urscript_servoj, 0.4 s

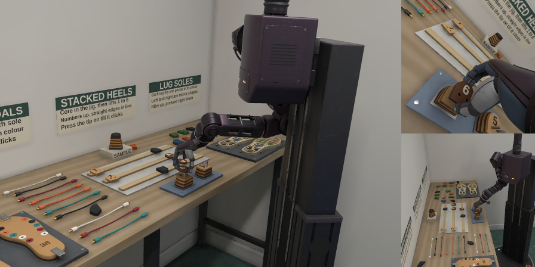R joints -36 6 -3 130 -26 -70 54, 252 -224 77, 0 0 -100, 73 -68 0, 42, tips 13 10 104, 20 65 105, 5 65 105, -9 35 47, -18 35 43. Torso joints 870. Base. Camera 362 1028 601, -12 -95 -30, -99 11 5
servoj([-0.6285, 0.1060, -0.0557, 2.2710, -0.4556, -1.2248, 0.9373])
rq_move(121)
set_thumb([0.013, 0.010, 0.104])
set_index([0.020, 0.065, 0.105])
set_middle([0.005, 0.065, 0.105])
set_ring([-0.009, 0.035, 0.047])
set_little([-0.018, 0.035, 0.043])
set_torso([0.870])
set_base([0.000, 0.000, 0.0000])

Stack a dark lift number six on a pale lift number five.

servoj([-0.6269, 0.1036, -0.0543, 2.2346, -0.4615, -1.1923, 0.9511])
rq_move(168)
set_thumb([0.013, 0.022, 0.104])
set_index([0.019, 0.060, 0.105])
set_middle([0.005, 0.059, 0.104])
set_ring([-0.008, 0.035, 0.047])
set_base([0.000, 0.000, 0.0003])
